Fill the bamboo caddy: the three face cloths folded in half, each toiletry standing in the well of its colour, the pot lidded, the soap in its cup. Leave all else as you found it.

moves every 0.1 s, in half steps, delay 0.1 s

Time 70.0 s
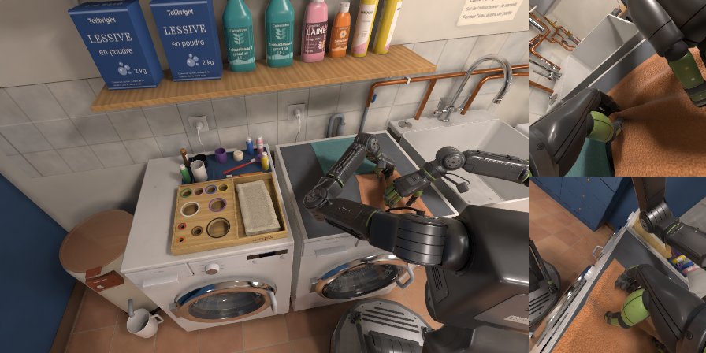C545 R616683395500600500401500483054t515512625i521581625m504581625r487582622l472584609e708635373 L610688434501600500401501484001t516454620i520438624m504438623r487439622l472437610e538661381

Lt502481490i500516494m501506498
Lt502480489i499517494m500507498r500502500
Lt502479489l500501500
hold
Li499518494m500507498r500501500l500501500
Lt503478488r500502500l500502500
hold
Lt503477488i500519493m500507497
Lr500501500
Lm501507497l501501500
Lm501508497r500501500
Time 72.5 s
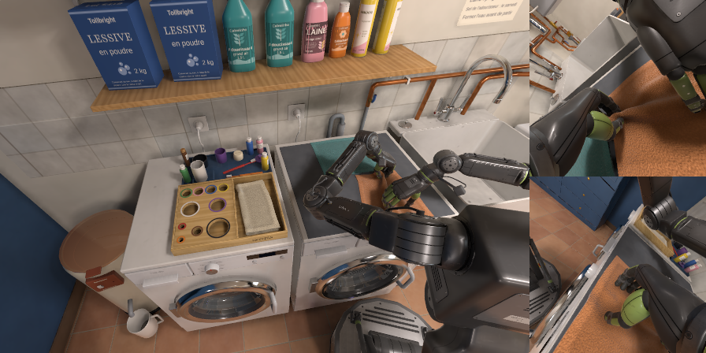C545 R616687395500600500401500483054t515512625i521581625m504581625r487582622l472584609e708638373 L609685435500600500401500484000t516454621i519438625m504441624r487444622l473442610e538660382

R501506498 L501490498
R501504498
R503502499
Rt500500499
hold
Rt500501499r500496500l500496500
R503502499500502500500t500506500i500497500m500499500r500493500l500493500
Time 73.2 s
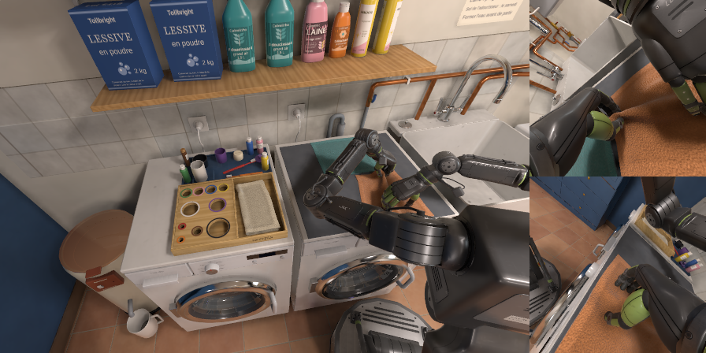C545 R616689395500600500401500483054t515512624i521581625m504581625r487582622l472584609e708639373 L609684435500600500401500484000t516454621i519438625m504441624r487445622l473443610e538660382

Rt501510500i500495500m500497500
Rt501510500
Rt501510499i500494500m500496500l500498500
Rt500509499i500495500m500496500r500498500l500498500
Ri500495500m500496500r500497500l500497500
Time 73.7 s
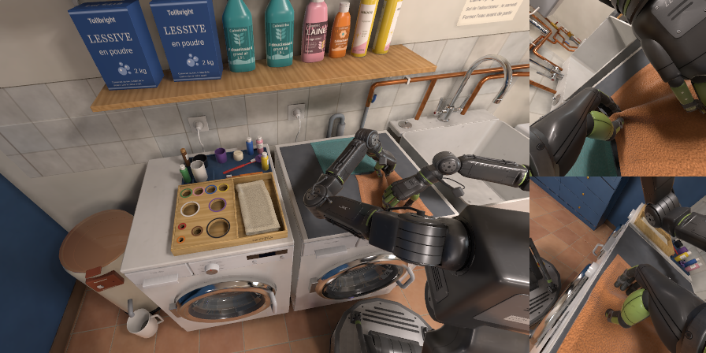C545 R616689396500600500401500484044t516519624i521577625m504579625r487575622l472577609e708639373 L609684435500600500401500484000t516454621i519438625m504441624r487445622l473443610e538660382

Rt500504500m500496500r500496500l500497500
Rt500501500l500497500
Rt500499500i500499500r500499500l500499500
Rt500498500r500502500l500502500
Rt500497501r500504500l500504500
Rt500498501m500499500r500501500l500501500
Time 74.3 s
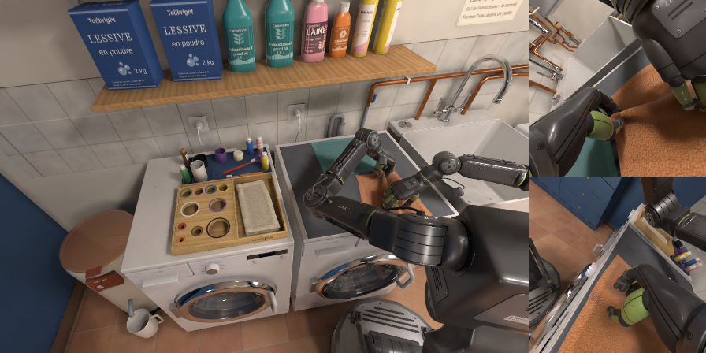C545 R616689396500600500401500484039t515522624i521575625m504577625r487572622l472574609e708639373 L609684435500600500401500484000t516454621i519438625m504441624r487445622l473443610e538660382

Rt500503500i500497500m500498500r500497500l500497500
Rt500509498i500494499m500497499r500495500l500495500
Rt500511498i500493499m500496499
R503502499t500508498i500495499
Rt500502500r500498500l500498500
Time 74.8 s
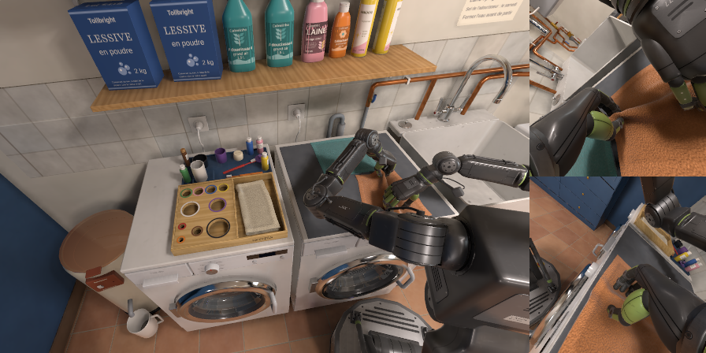C545 R616689396500600500401500484029t515528623i521570625m504574625r487569622l472571609e708639373 L609684435500600500401500484000t516454621i519438625m504441624r487445622l473443610e538660382

Rt500499501m500498500
Rt500497501i500499500
Rr500499500l501499500
Rr500499500l501499500
Rt500496501i500500501r501500500l501500500
Rm500496500r500502500l500503500
Rt500501500i500499500m500499500r501500500l499500500
Rt501507499i500496499m500498500r500499500l500498500
Rt501509499m500498500r500498500
Rt501509498i500495499
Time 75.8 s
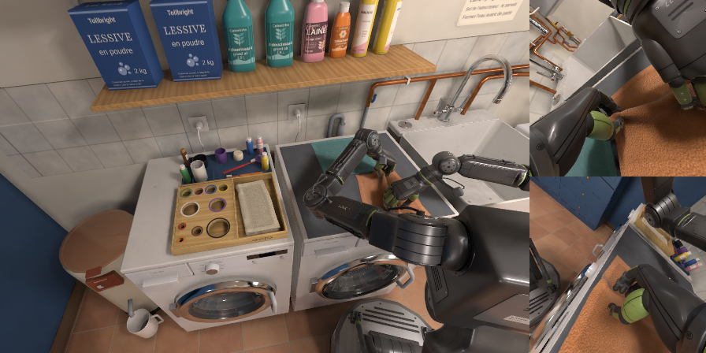C545 R616689396500600500401500484025t515530623i521569625m504572625r488567622l472569609e708639373 L609684435500600500401500484000t516454621i519438625m504441624r487445622l473443610e538660382

Rt501511497i500493498m500496499r500498500l500499500
Rt501511497i500492499m500495499r500498500l500498500
Rt501510497i500493499m500495499r500498500
Rt501510497i499493499m500494499r500498500l500498500
Rt501510496i499492498m500494499r500497500l500497500
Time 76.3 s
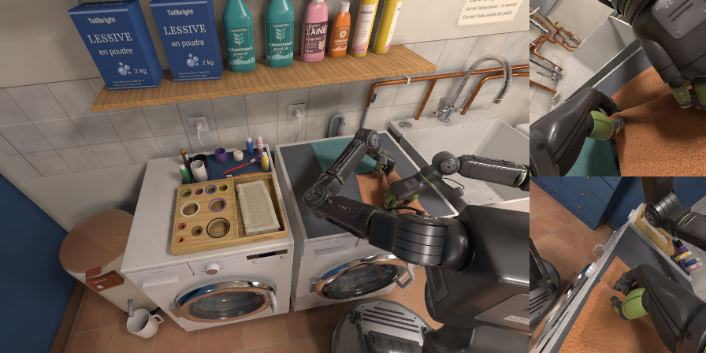C545 R616689396500600500401500484007t517543621i521562624m504568624r488565622l473566609e708639373 L609684435500600500401500484000t516454621i519438625m504441624r487445622l473443610e538660382

Rt501511496i499491498m500494499r500497500
Ri500491497r500497500l500497500
Rt501513494i500489496m500495499
Rt501514494i500488496r500498500l500497500
Rt502517492i499486496m500495499r500498500
R503500497t502521489i499484494m501494498
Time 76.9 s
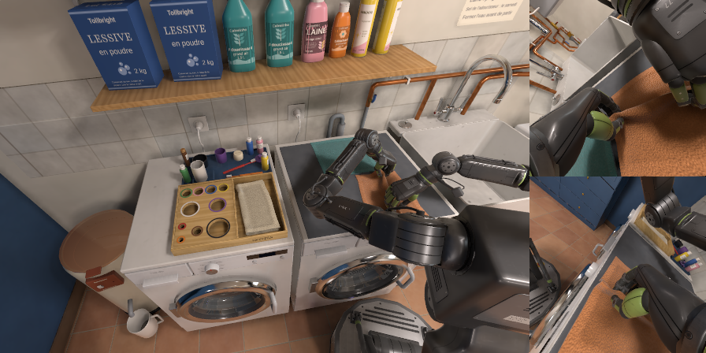C545 R616689396500600500401500484001t516545621i520561625m504561624r488560622l472561609e708639373 L609684435500600500401500484000t516454621i519438625m504441624r487445622l473443610e538660382

Rt503522488i499483494m501494498r500498500l500499500
Rt503523487i500482493m501493497l500499500
hold
Rt503523487r500499500l500499500
Rm500494498
Ri498481493r500499500
R503502497t502523487l500499500
Ri499481493m500493498
Rt503524487r500499500
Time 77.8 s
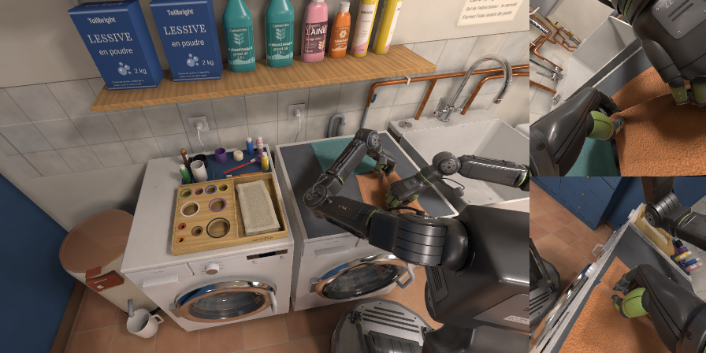C545 R616689395500600500401500484000t516545621i520561625m504560624r488557622l472559609e708639373 L609684434500600500401500484000t516454621i519438625m504441624r487445622l473443610e538660382

Ri500481493
Rr500499500l500499500
Rt503525486i498480492m500493497r500499500
hold
R503500497 L503496497
R504494499 L503492499
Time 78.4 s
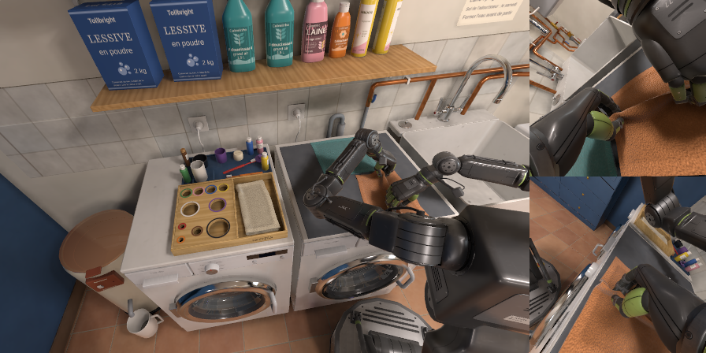C545 R616689395500600500401500484000t515546621i519561625m504559624r488556622l472558609e708639373 L609684434500600500401500484000t516454621i519438625m504441624r487445622l473443610e538660382

R504488499 L501486498
R501476498e501480504 L501476498
R499466497 L501468498
R499460496 L501464498
R501458496 L501462498
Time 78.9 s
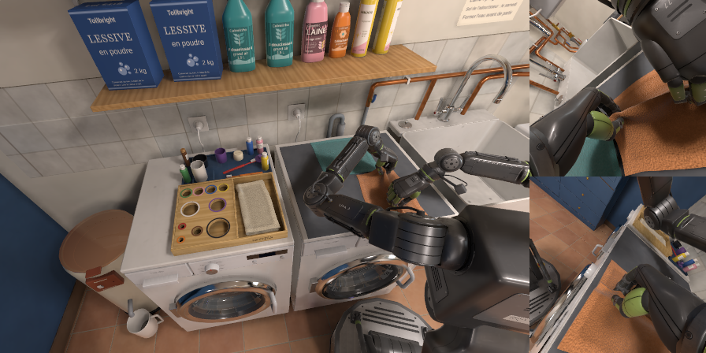C545 R616683396500600500401500484000t515546621i518561625m504559624r488556622l472558609e708634373 L609678435500600500401500484000t516454621i519438625m504441624r487445622l473443610e538657384

R501458498 L501462498
R501458498 L500462500
R501458498 L500464500
R501458498 L500464500
R501460498 L501464503
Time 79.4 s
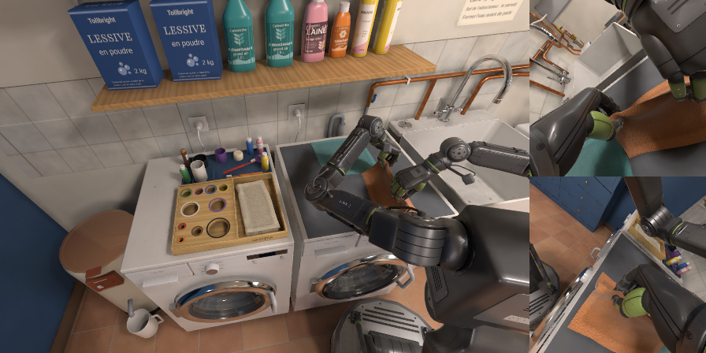C545 R616673396500600500401500484000t515546621i518561625m504559624r488556622l472558609e708630374 L609670435500600500401500484000t516454621i519438625m504441624r487445622l473443610e539654386

R502460501 L501464504
R501462504 L500466506
R500462506e490474505 L497466508
R500462511 L498466512
R500462513 L497466514
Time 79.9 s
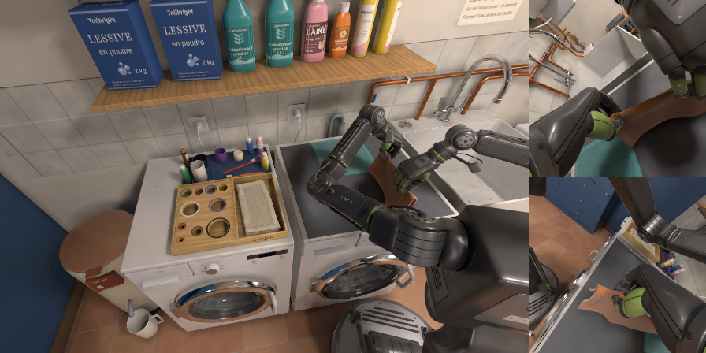C545 R616662398500600500401500484000t515546621i518561625m504559624r488556622l472558609e707623375 L608660437500600500401500484000t516454621i519438625m504441624r487445622l473443610e542649390

R501462515 L496466516
R500464517 L498466516
R500466519 L498470516
R500470517 L496474516
R500476513 L498478512501500503500
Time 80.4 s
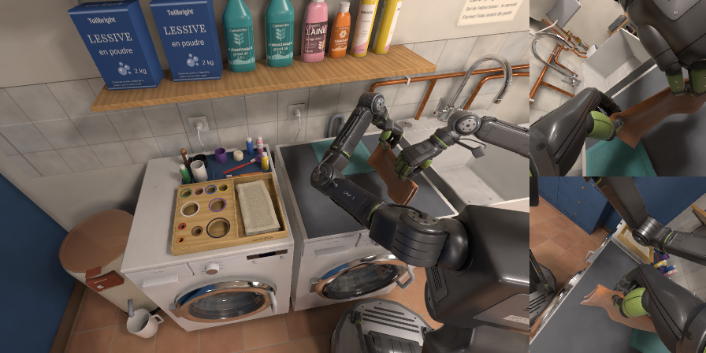C545 R615652403500600500401500484000t515546621i518561625m504559624r488556622l472558609e703619376 L607651442501600500401501484000t516454621i519438625m504441624r487445622l473443610e545643394

R501482509 L500484506
hold
L501496498
hold
hold
